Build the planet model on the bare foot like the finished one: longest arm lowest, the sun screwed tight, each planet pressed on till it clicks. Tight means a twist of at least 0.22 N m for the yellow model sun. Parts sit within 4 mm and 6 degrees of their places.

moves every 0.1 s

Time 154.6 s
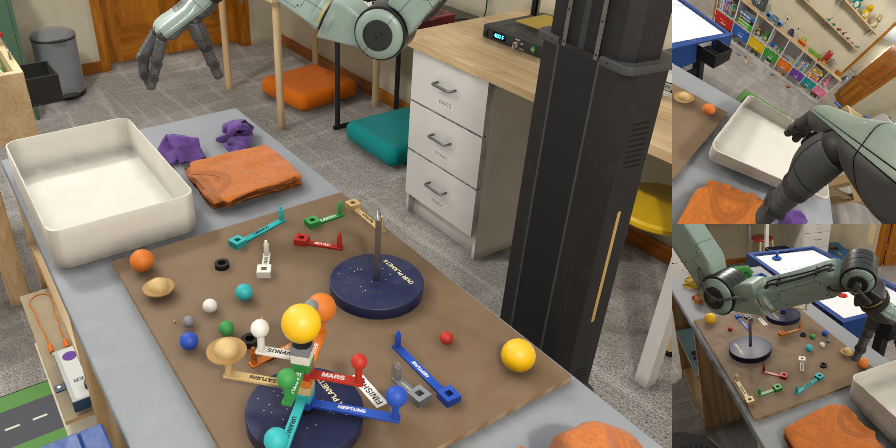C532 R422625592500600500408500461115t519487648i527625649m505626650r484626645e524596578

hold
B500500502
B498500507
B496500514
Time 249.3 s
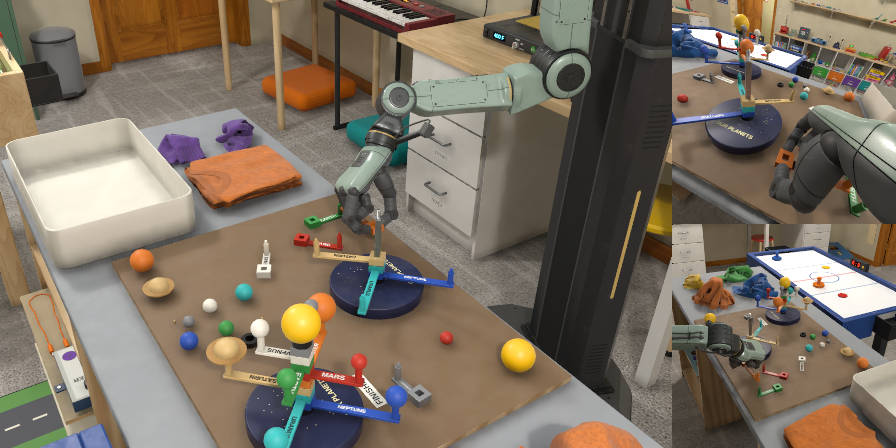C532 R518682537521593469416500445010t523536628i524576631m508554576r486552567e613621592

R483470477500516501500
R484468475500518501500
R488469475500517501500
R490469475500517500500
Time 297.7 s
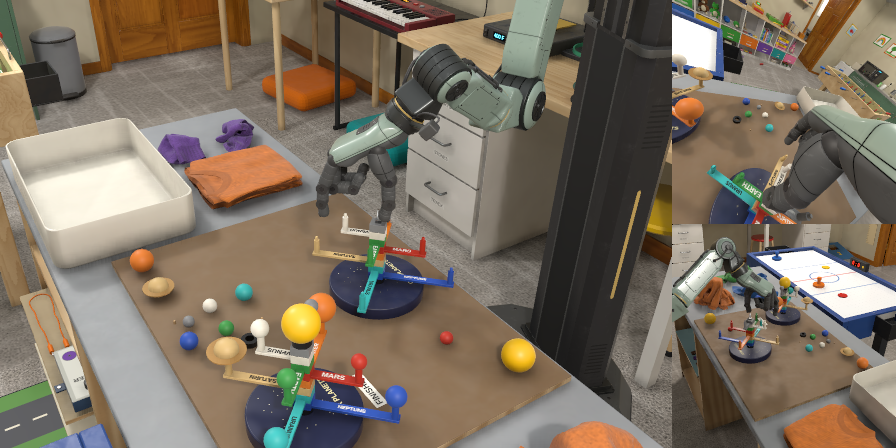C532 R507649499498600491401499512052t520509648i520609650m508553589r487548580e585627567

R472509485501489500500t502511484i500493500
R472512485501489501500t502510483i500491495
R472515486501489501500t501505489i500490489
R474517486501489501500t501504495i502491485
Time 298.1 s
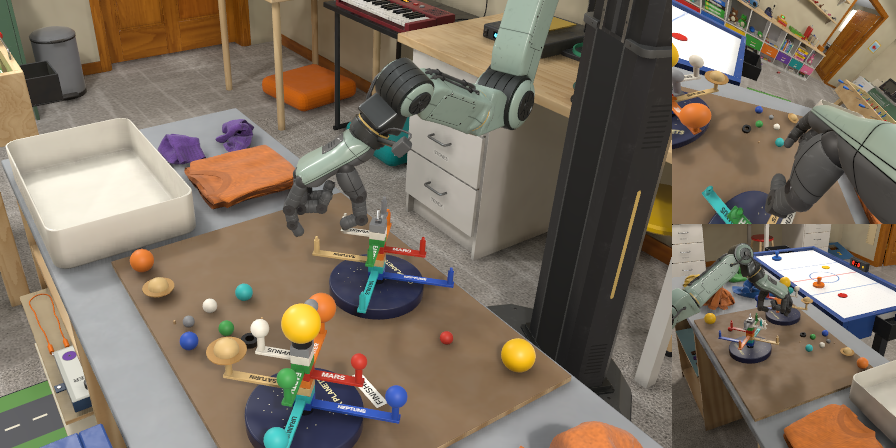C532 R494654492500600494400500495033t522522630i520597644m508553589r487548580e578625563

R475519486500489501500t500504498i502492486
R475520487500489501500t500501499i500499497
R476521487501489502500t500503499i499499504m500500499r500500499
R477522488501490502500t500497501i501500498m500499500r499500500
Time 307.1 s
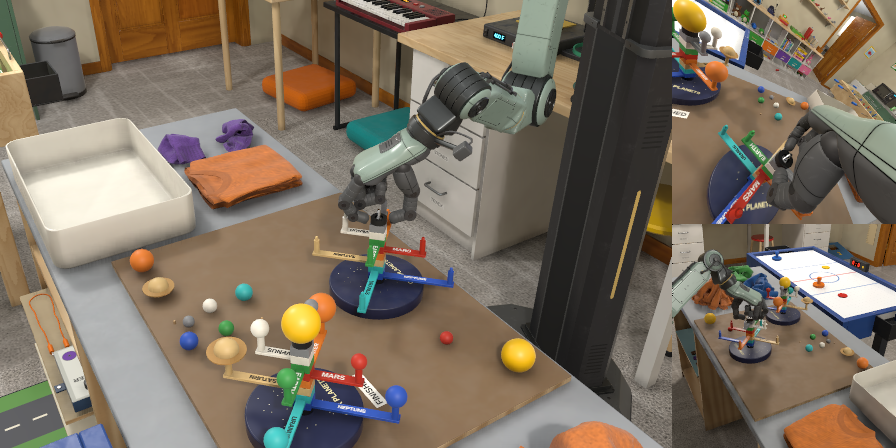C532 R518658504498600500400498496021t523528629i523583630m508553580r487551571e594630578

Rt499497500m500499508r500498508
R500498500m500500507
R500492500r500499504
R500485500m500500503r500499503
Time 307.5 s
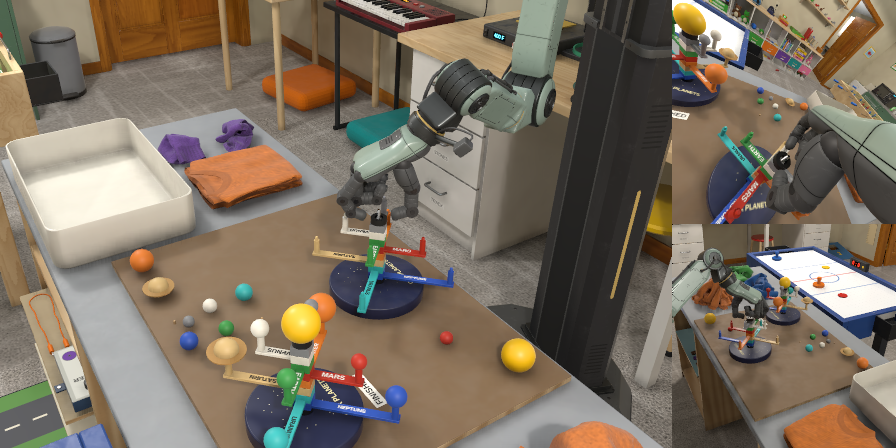C532 R518656504498600500400498496024t522526629i523585631m508553588r487549578e594630578

R500482500
R500483500
R500491500
R500497500
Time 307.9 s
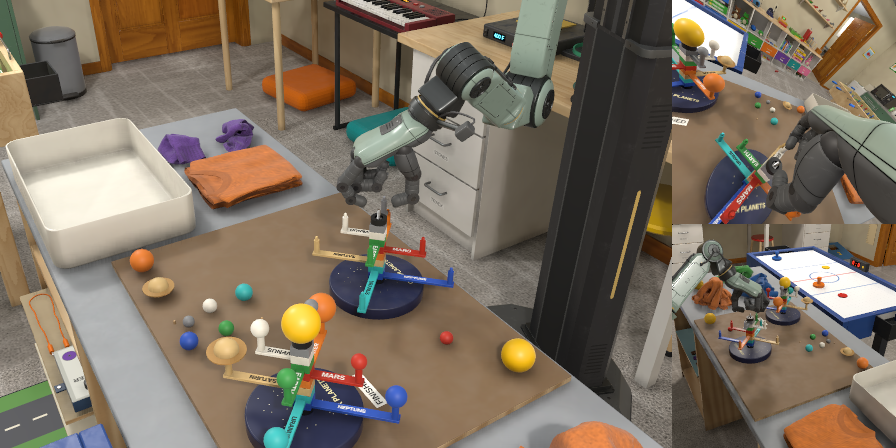C532 R518650504497600499400497496023t522526629i523585631m508552589r487548580e592630575

hold
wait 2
Rt501498504i499505506
Rt501488515i497517516
Rt502473519i497530517
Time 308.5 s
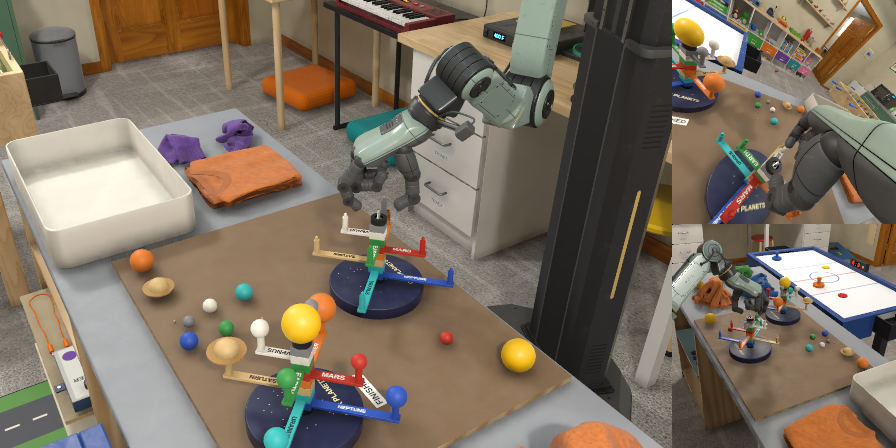C532 R518649504498600500400498496038t523518640i520599644m508552589r487548580e592630575

Rt498467513i499531509
Rt498475503
Rt497488499i501507499
Rt498496499
hold
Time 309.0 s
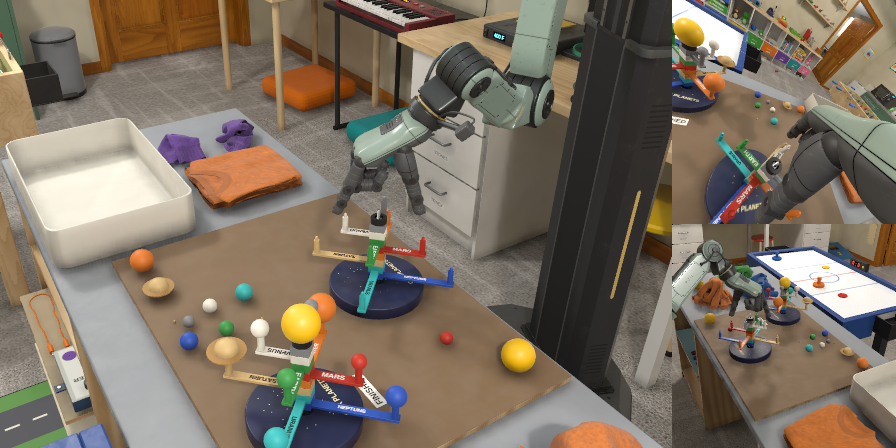C532 R518649504498600500400498496082t520487648i520625648m508552589r487548580e592630575

R500499499500499500500t500502501i500498501
R504493496500496500500t500505501i500495501
R509489491500492500500t500508501i500492501
R521499480500488500500t499510500i499491500
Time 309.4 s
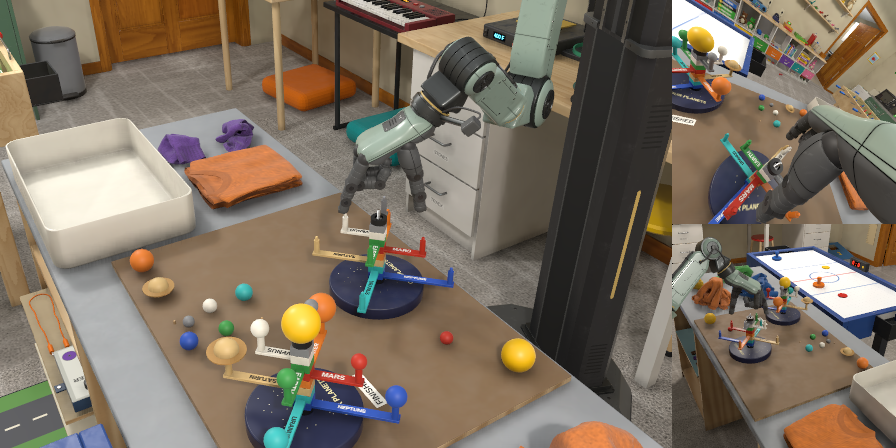C532 R520647502498600500401498489073t520493649i520619650m508552589r487548580e592630575

R532513470500485499500t499510500i499491500
R537522466500485499500t500510500i500491500
R538525464500485499500t500510500i500490500
R538526464500485499500t500511500i500490500
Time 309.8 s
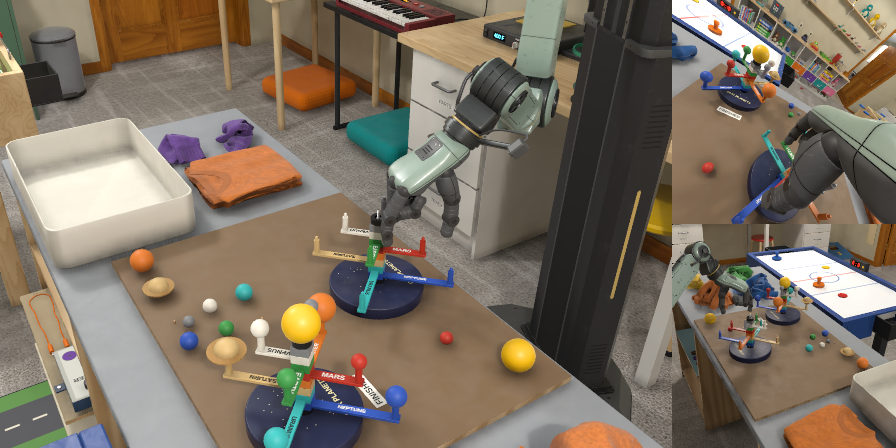C532 R536655488498600500406498467054t520506649i519606650m508552589r487548580e595630575

R538526464500485499500t500504500i500494500
R539526464499484499500t500503500i500495500
R538526464499484499500t500503500
R537525465499486499500
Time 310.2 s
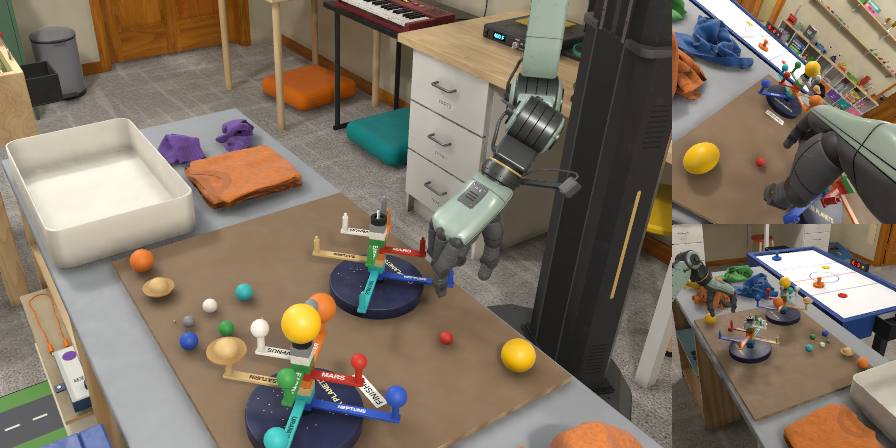C532 R553666472499600500416499446044t519512649i519598650m508552589r487548580e597630573

R534523468499487499500i500496500r500500499
R526518476500489499500i500499500r500501500
R517512484500493499500r500500501
R508505492499497499500r500500501
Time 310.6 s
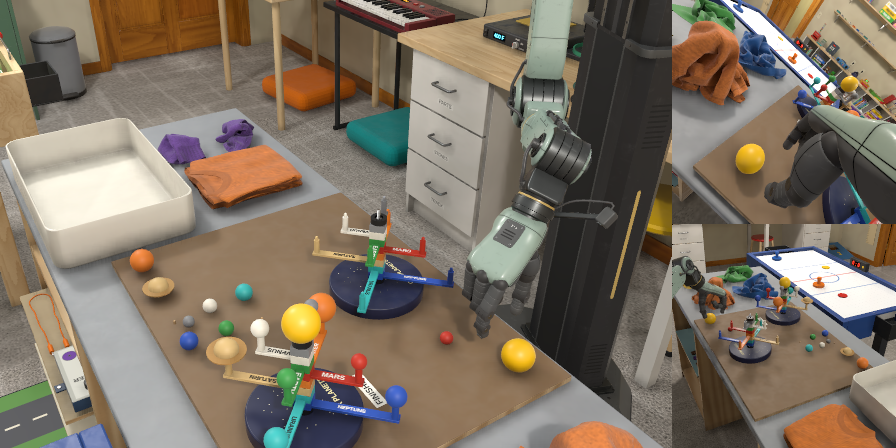C532 R565674461500600501426500433041t519514649i519597650m508552589r487549580e598629568

R502502498
hold
hold
R504504496
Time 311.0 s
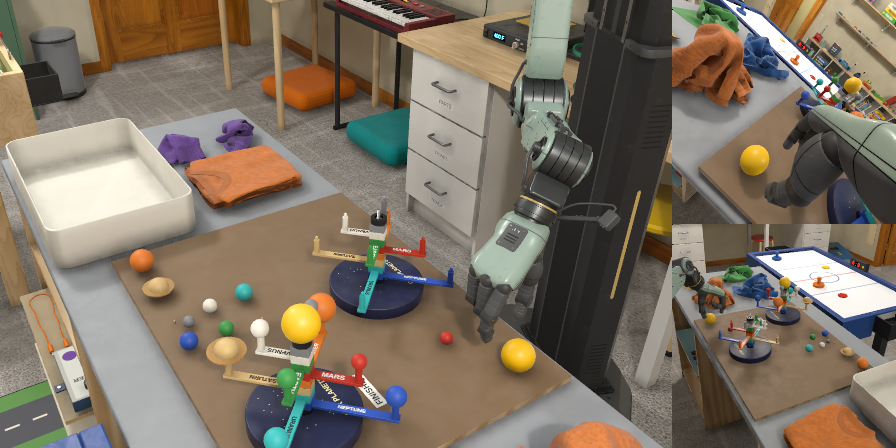C532 R565675460500600500426500433041t519514649i519597650m508552589r487548580e598629568

R509510490
R511514487
R511515487
R509514491
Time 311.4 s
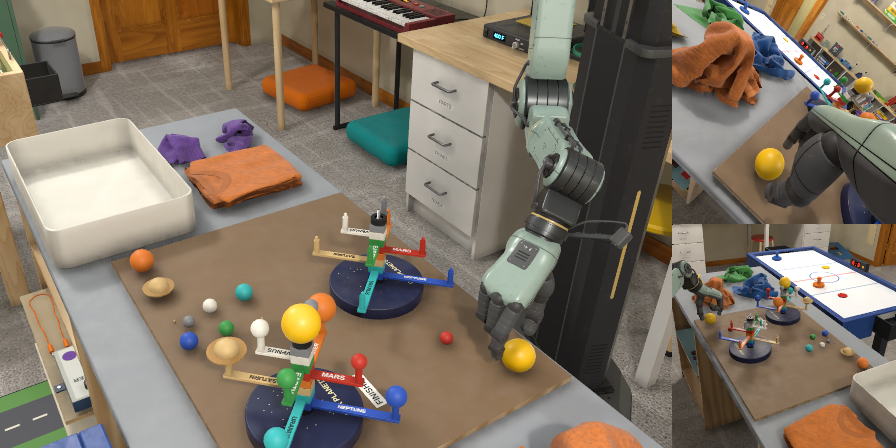C532 R570681455500600500426500433041t519514649i519597650m508552589r487548580e599628564

R505512496
R501506499
R500501500
R500500500
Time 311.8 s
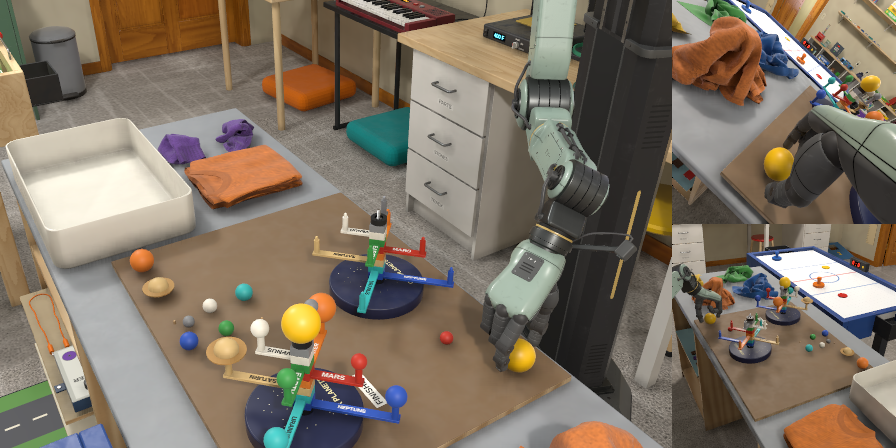C532 R571684454500600500426500433041t519514649i519597650m508552589r487548580e599628563

hold
Rt500501500i500498500
Rt500505500i500495500
Rt500508500i500492500
Rt500511500i500495500
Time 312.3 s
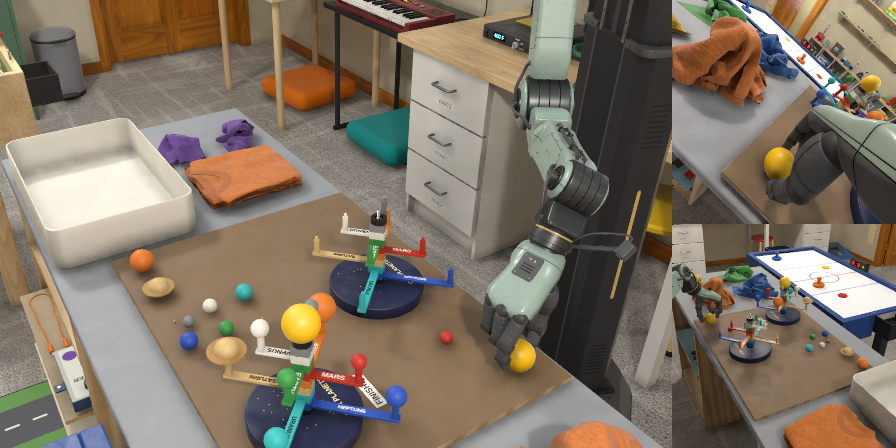C532 R571684454500600500426500433032t519520649i519591650m508552589r487548580e599628563

Rt500504500i500496500
Rt500503500i500496500
Rt500501499i500497500r500500499
Rt501506499i501494499m500500497r500500497
Rt501511498i501490498m500500496r500500496
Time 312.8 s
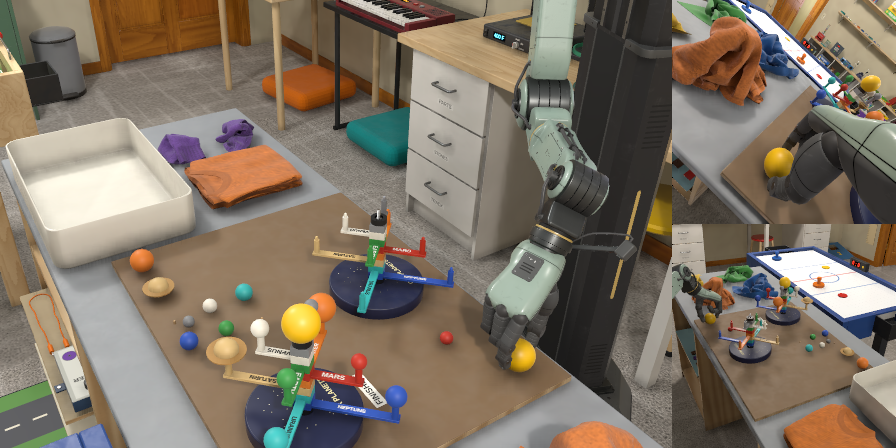C532 R571684454500600500426500433029t519523649i519589650m508552589r487548580e599628563

Rm500500496r500500496
R500499500t500512498i501489498m500500496r500500496
R500493500m500500496r500500497
R500487500i502489499m500500496r500500497
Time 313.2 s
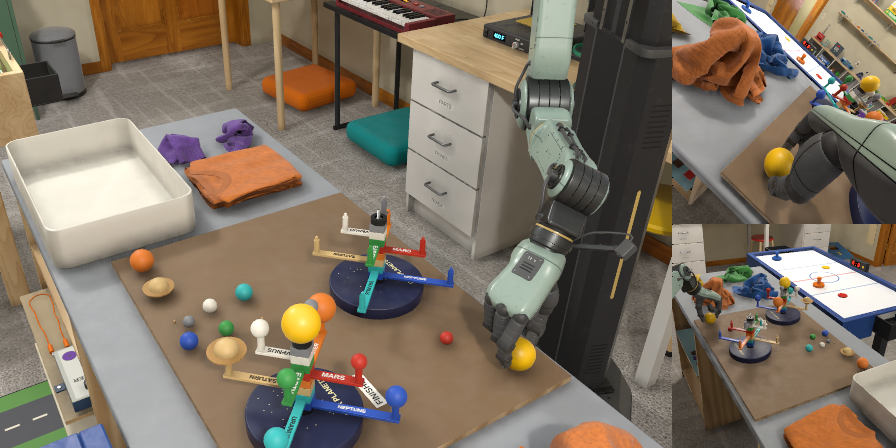C532 R571684454500600500426500433027t519524648i519588649m508552583r487548574e599628563

R500484500m500500496r500501497
R500485500
R500490500t501511498i501489498m500500497r500501497
R500497500
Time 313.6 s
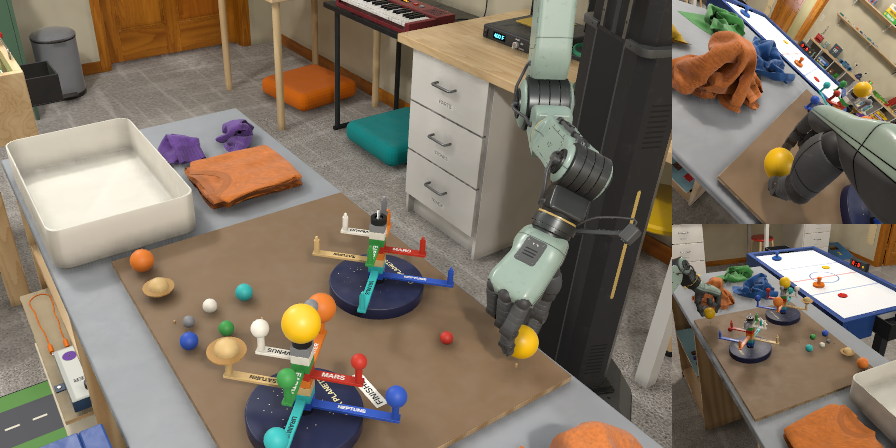C532 R571677454500600500426500433027t519524648i520588650m508552578r487550570e599628563

Rm500501498r500501498
hold
R499499501500499500500m500501499r500502499
R494494505500496500500
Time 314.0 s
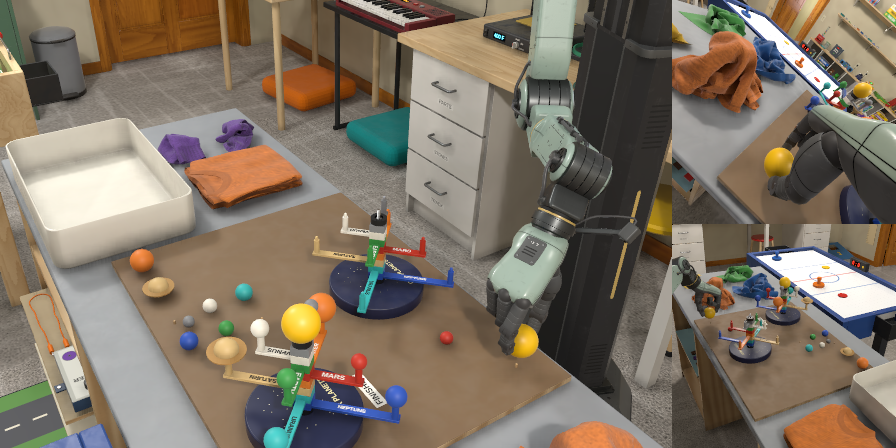C532 R571676454500600500427500432027t519524648i520588650m508554576r487551568e599628563

R488487511500493500500
R480478519500488500500
R474471526500484500500
R470466529500482500500
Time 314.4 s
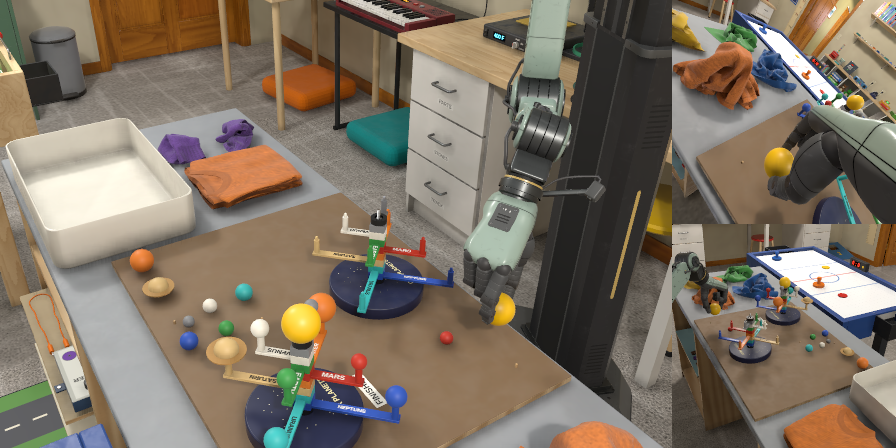C532 R561666464500600500442500418028t519524648i520588650m508554576r487552568e597629570

R468465530500481500500
R468465531500480500500
R467466531501480500500
R465468532501480500500
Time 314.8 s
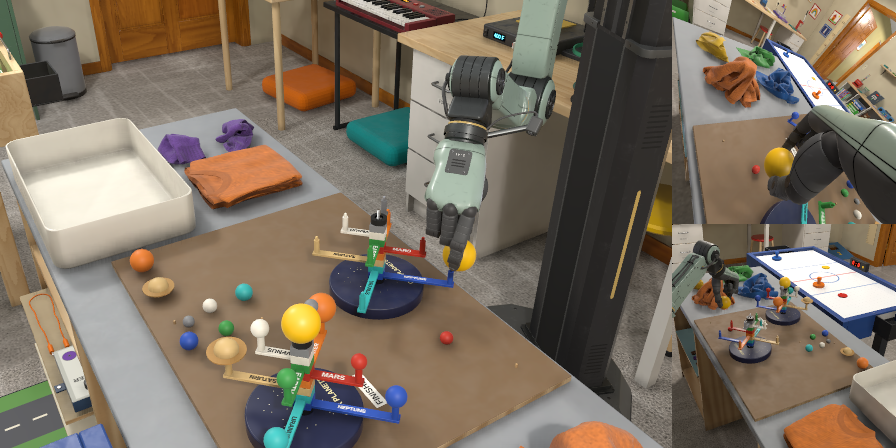C532 R546650477500600499470499405028t519524648i520588650m508554576r487552568e593630574

R464471533501480500500
R462476535501479500500
R461481536501478499500
R461489536501479499500
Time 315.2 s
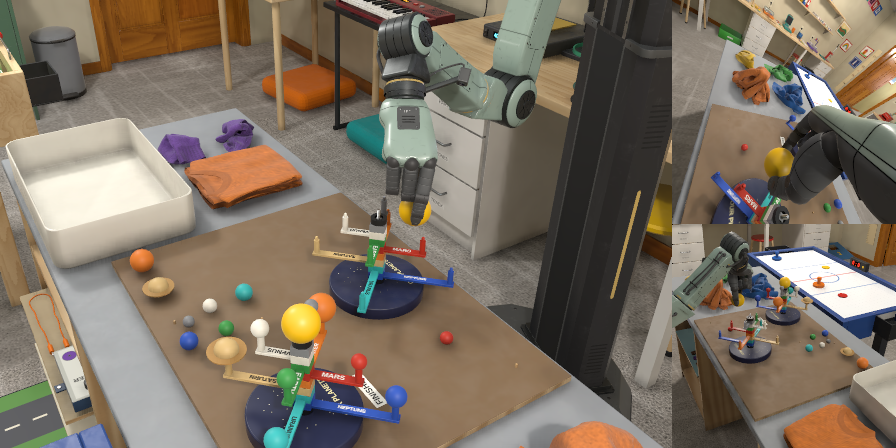C532 R532641491500600499499499400028t519524648i520588650m508554576r487552568e582628572

R463495534501482500500
R472499527502486500500
R482502517502491499500
R491502508501496499500
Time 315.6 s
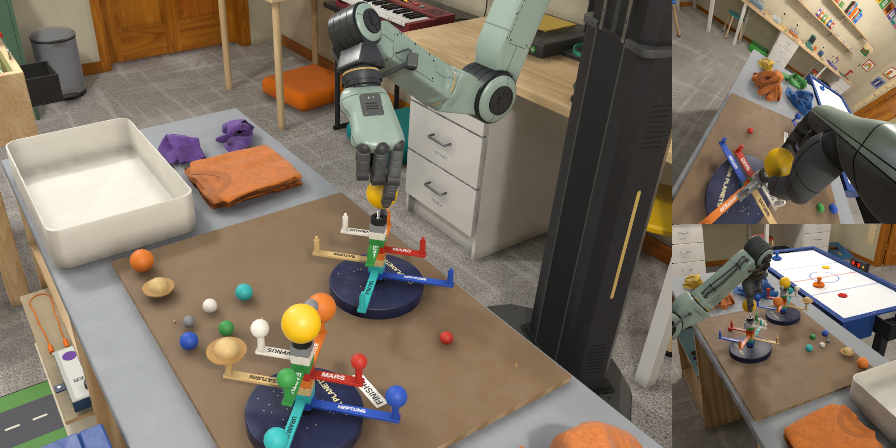C532 R519640503500600499521499402028t519524648i520588650m508554576r487552568e571625571

R497501502501499500500
hold
hold
R500503500
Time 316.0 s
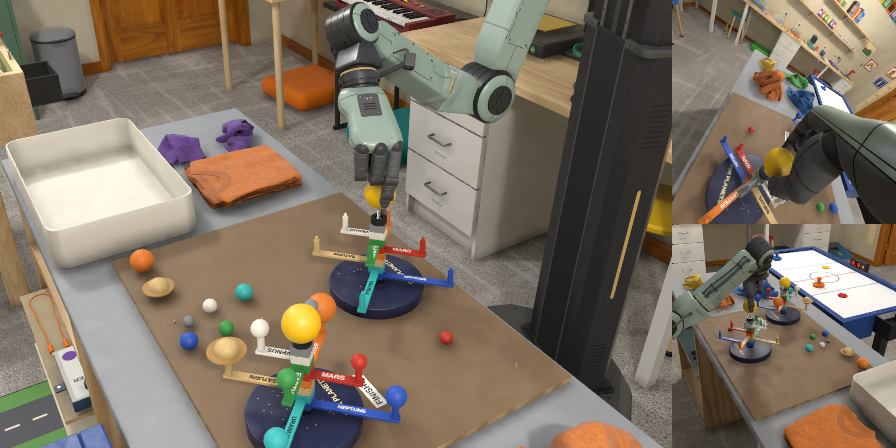C532 R518640503500600500522500402028t519524648i520588650m508554576r487552568e571625571

R500507500
R500509500
R500508500
R500507500
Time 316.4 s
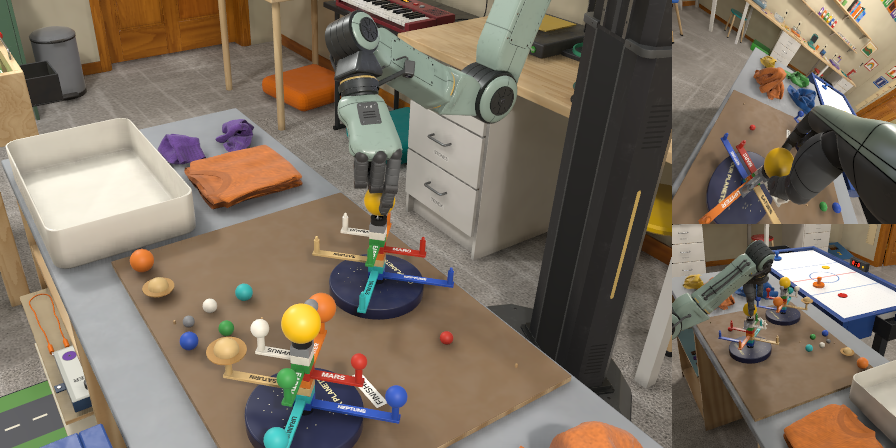C532 R518644503500600500522500402028t519524648i520588650m508554576r487552568e572625572

R500506500
R500504500
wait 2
Rt501506499i501495499
Rt500501500i500500501
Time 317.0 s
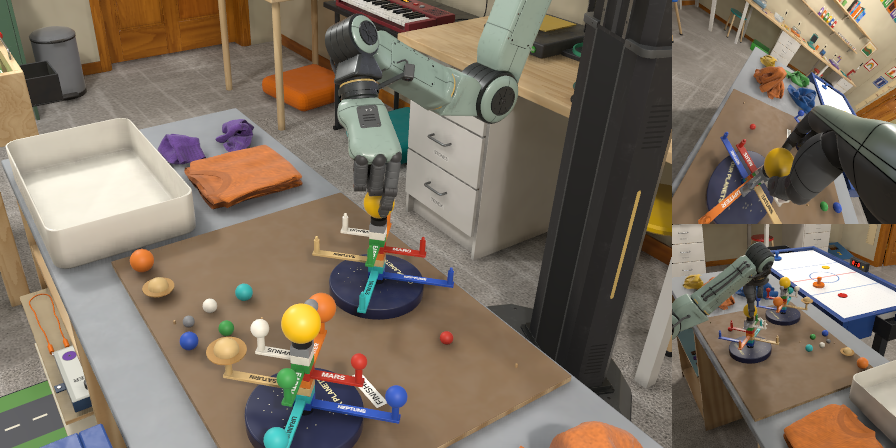C532 R518645503500600500522500402028t519524648i520588650m508554576r487552568e572625572

Rt500499500i500501500
hold
Rt500499500i500500499
Rt500499500i500501500
Rt500495500i500505500m500500501r500500501
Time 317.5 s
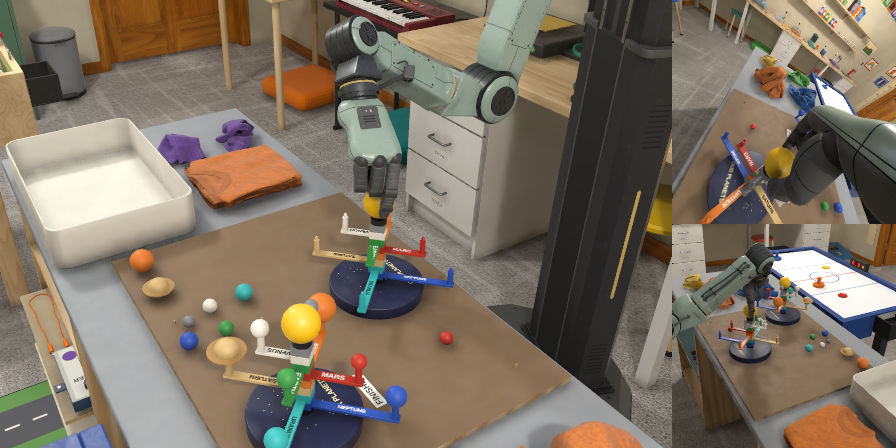C532 R518645503500600500522500402031t519521648i519590649m508554576r487552568e572626572

Rt500494500i500506500m500499506r500498505
Rt500496500m500500507r500497508
Rm500500507r500497508
R500497500m500500507r500499506
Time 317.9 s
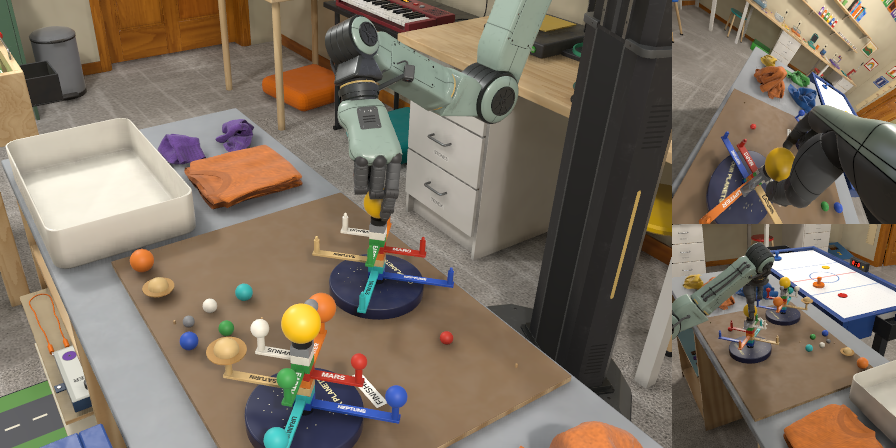C532 R518645503500600500522500402039t519516648i519595649m508553583r487549576e572626572

R500491500m500499506
R501487499r500500502
R502487496
R502492494
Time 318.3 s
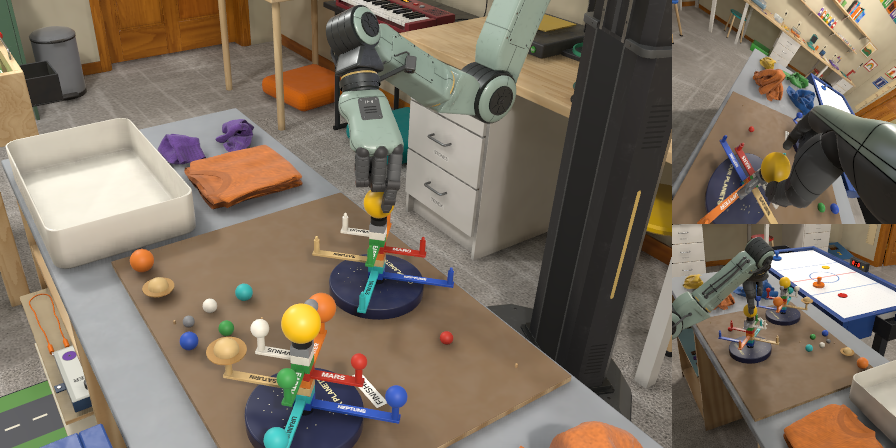C532 R519641503500600500522500402039t519516648i519596649m508552589r487548579e571625571

R502501492
R508505490
R518502490
R520501486
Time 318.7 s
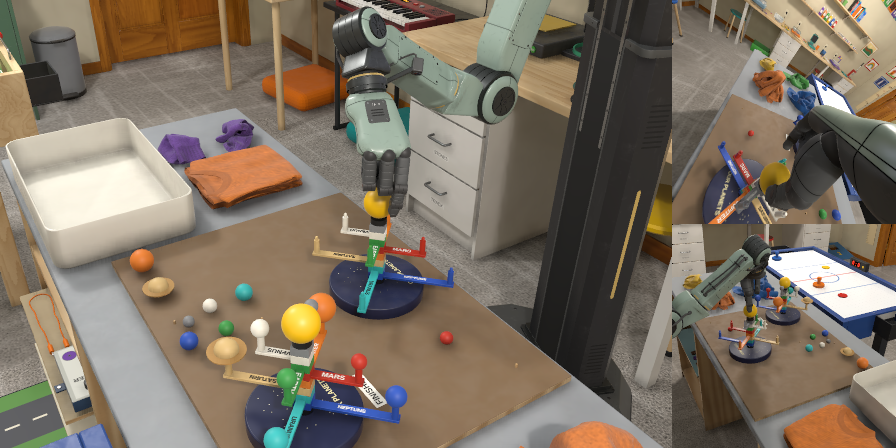C532 R522641499500600500522500402044t517511648i519596649m508552589r487548579e573625570

R515501478t503507501
R502501474t501510500
R488502475t498512500
R477502484t494512500
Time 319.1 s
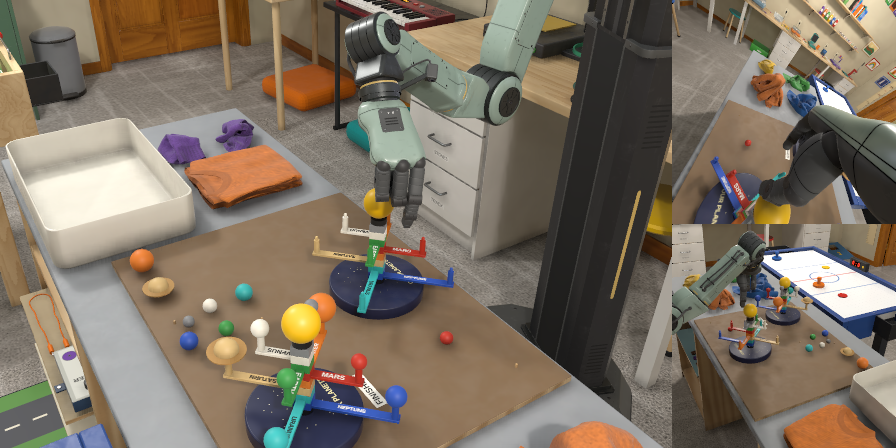C532 R525641489500600501521501402037t527518649i519596649m508552589r487548579e572624565

R471502499t492505500
R476501513t494500500
R486501523t493494500
R499501527t496490500
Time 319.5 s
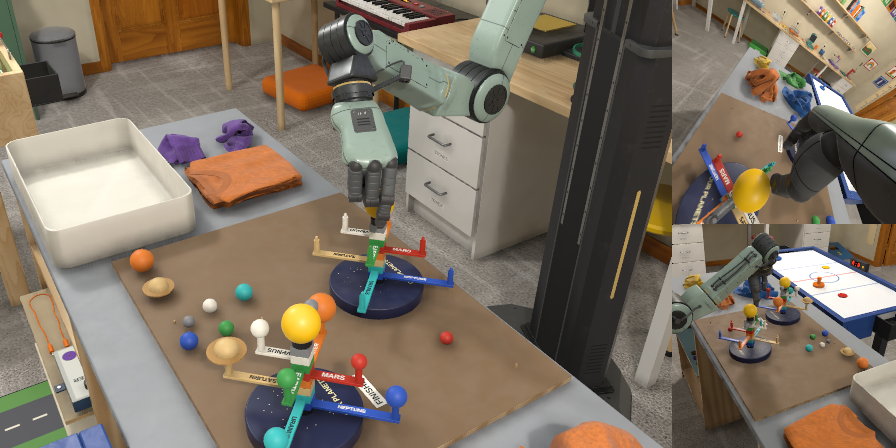C532 R515641492500600500522500402027t516528648i519596649m508552589r487548579e566622565

R512501525t500488501
R522501515t505489501
R527502503t509493501
R524502489t510498501
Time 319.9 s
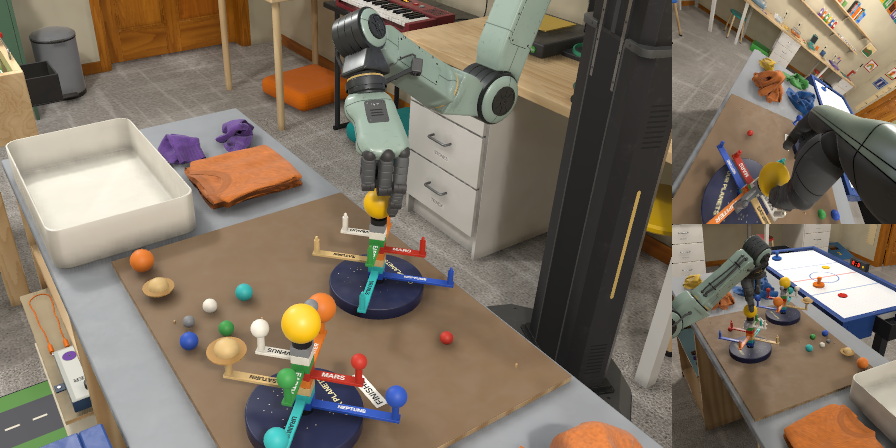C532 R522641499499600500522500402044t513510648i519596649m508552589r487548579e573625570

R515502477t509503501
R502502474t505507501
R488502477t501511500
R478502485t495513500
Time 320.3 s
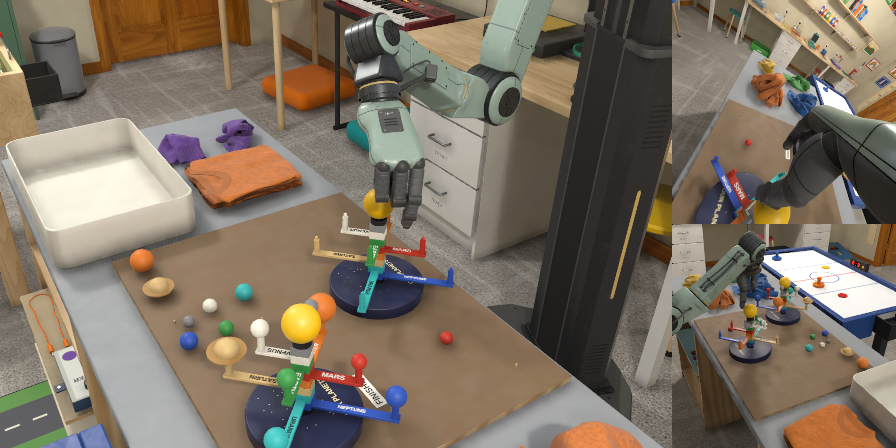C532 R525641490500600501521501402044t533511649i519596649m508552589r487548579e572624565

R471502497t488510500
R474502511t488502500
R484502523t491495500
R498502528t493490500
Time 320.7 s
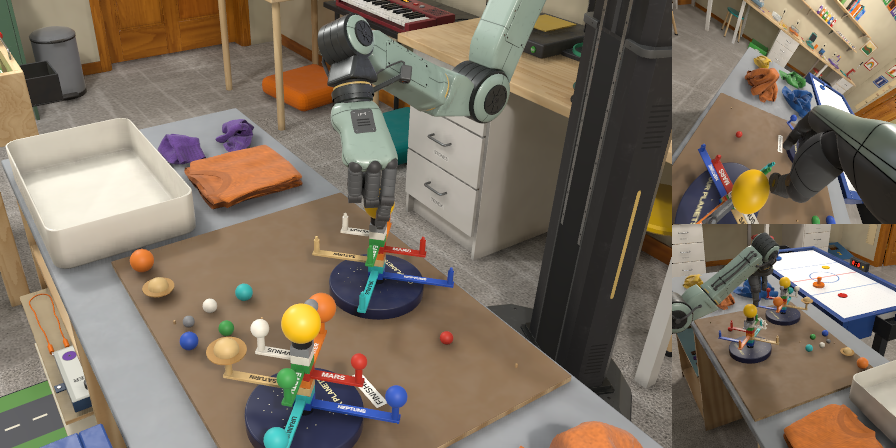C532 R515641492500600500521500402026t517528647i519596649m508552589r487548579e566622565

R513502526t498487501
R523501516t503489501
R527502502t507493501
R523502489t509498501
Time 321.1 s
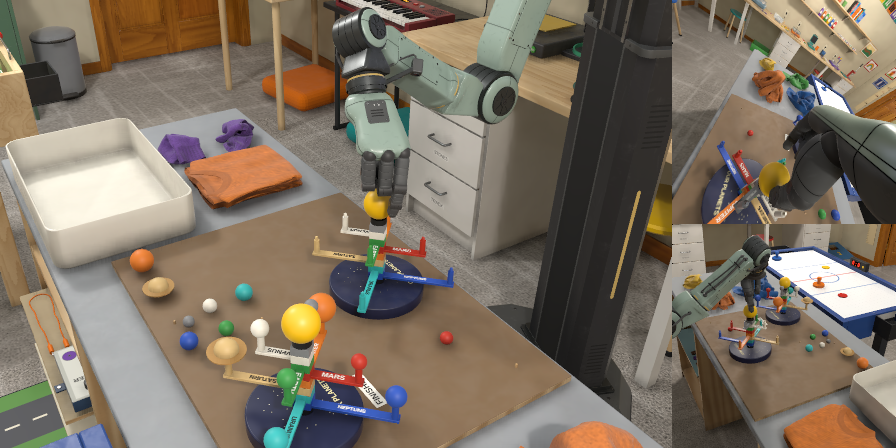C532 R522641499499600500522500402045t513510648i519596649m508552589r487548579e573625570

R515502478t509504501
R502502474t506508501
R489502476t501512500
R478502485t495515500
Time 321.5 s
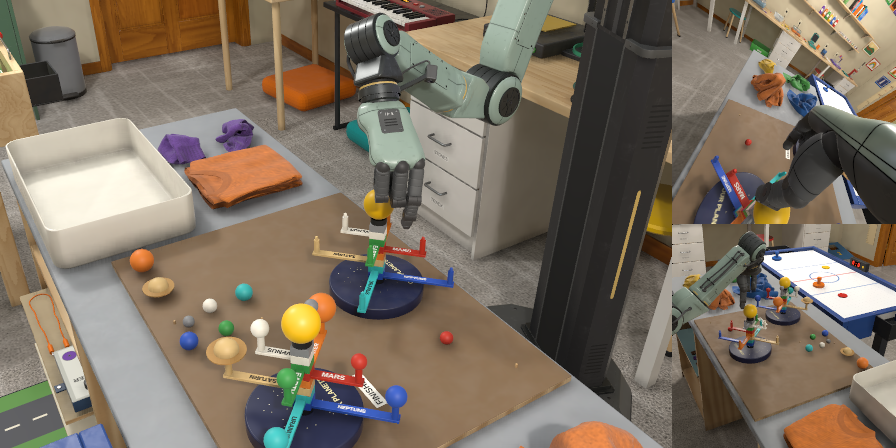C532 R525641490500600501521501402044t532510649i519596649m508552589r487548579e572624565

R471503497t488511500
R474503511t489502500
R484501523t492496500
R498501528t494490500
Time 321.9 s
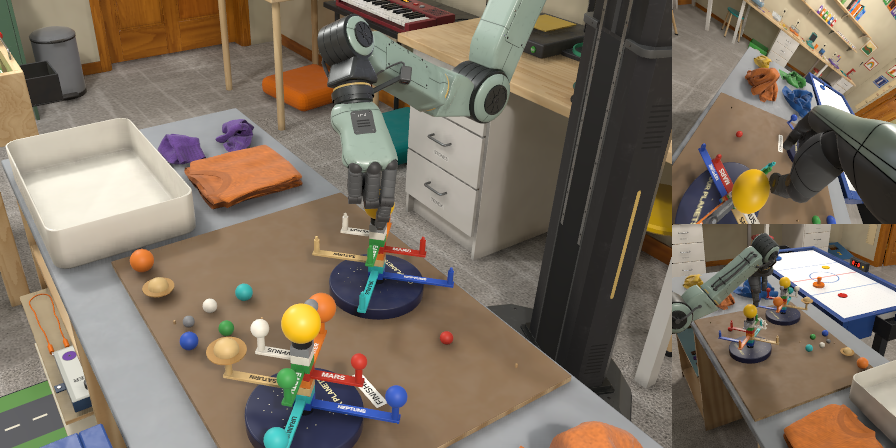C532 R515641492500600500521500402026t517528647i519596649m508552589r487548579e567622565

R513501526t499488501
R516499520t504489501
R509495514t507493501
R501494508t506496501
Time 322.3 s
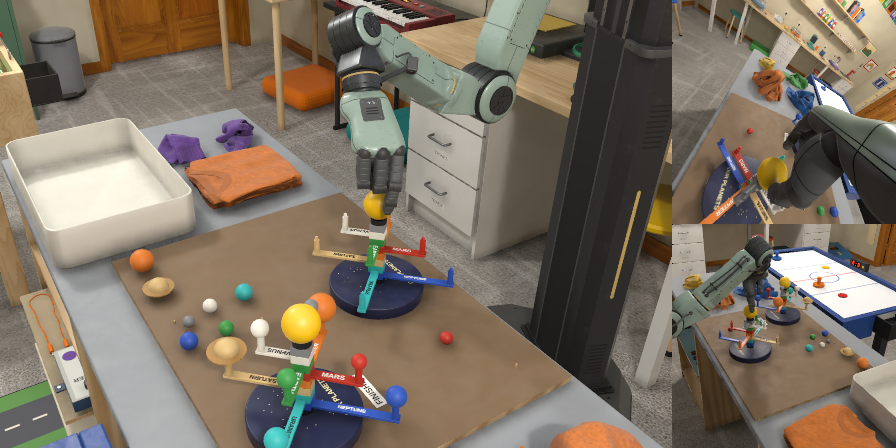C532 R519641501500600500522500402039t515515648i519596649m508552589r487548579e571625570

Rt503501501
R499499501
Rt500503500
hold
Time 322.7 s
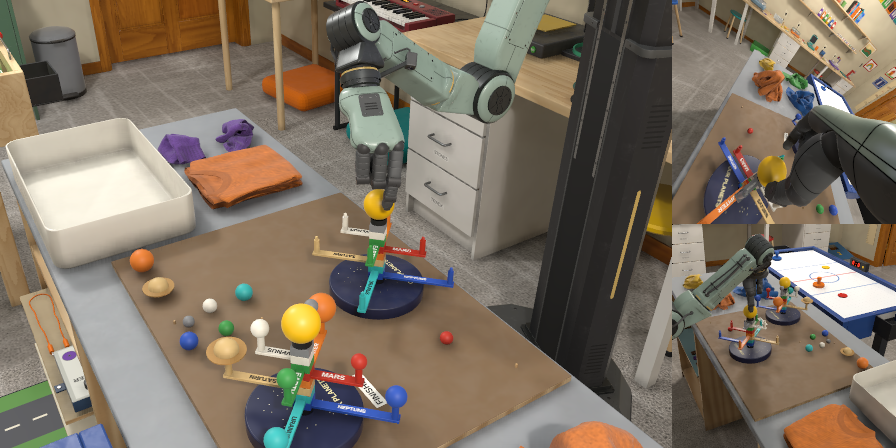C532 R519639502500600500522500402039t519515649i519596649m508552589r487548579e570625570

R500503498
R500507495
R508507492
R519503491
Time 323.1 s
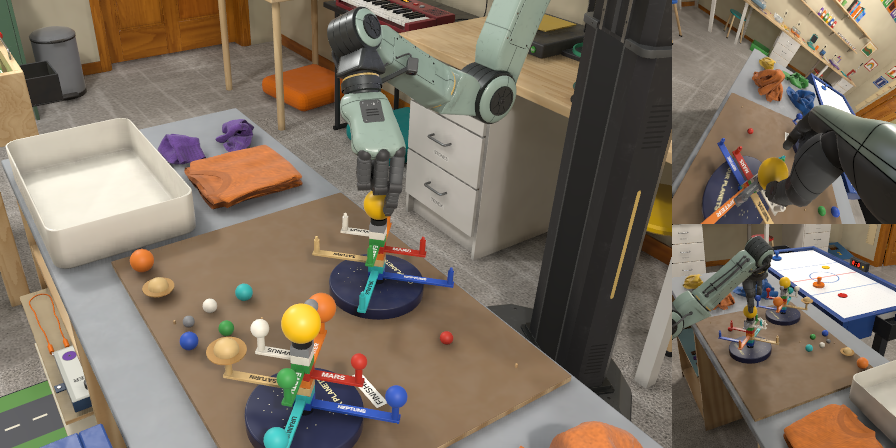C532 R519641501500600500521500402039t519516649i519596649m508552589r487548579e572625570

R522500486
R516501477t503506500
R502501473t502508500
R487501474t498510499
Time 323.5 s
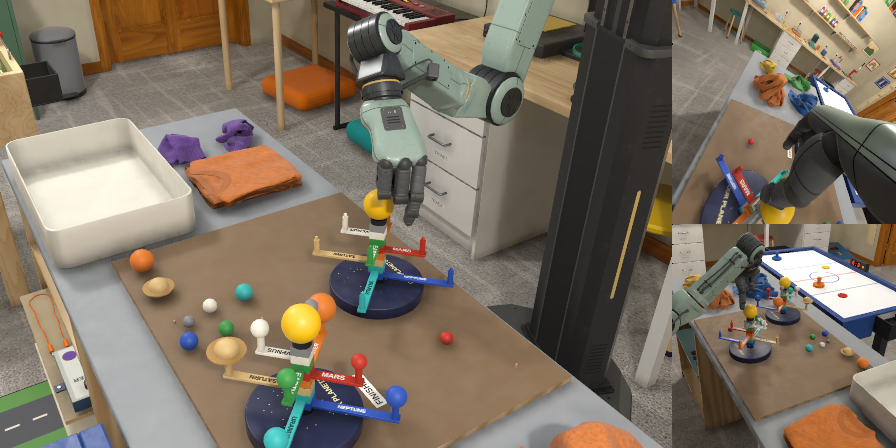C532 R527641492500600501521501402043t526511649i519596649m508552589r487548579e573625567

R475501483t494510499
R470501498t493504500
R475499513t495500500
R485499525t495495500
